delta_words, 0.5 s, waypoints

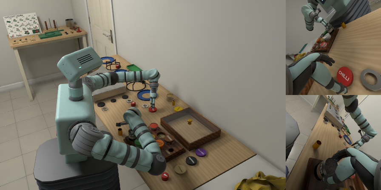R -92 890 1099, 1 100 0, 1 0 100, 45, tips 13 10 105, 20 68 105, 5 67 105. L 31 917 1423, 0 100 0, 1 0 100, 70, tips 12 2 105, 20 -80 106, 6 -80 105. Base. Camera 969, -2 51 86, 100 4 0

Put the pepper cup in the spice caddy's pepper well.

R down 4 near 1 close 15t500520497i499490499m500490498 L right 0 close 1t500500500i500500500m500500500 B500500500
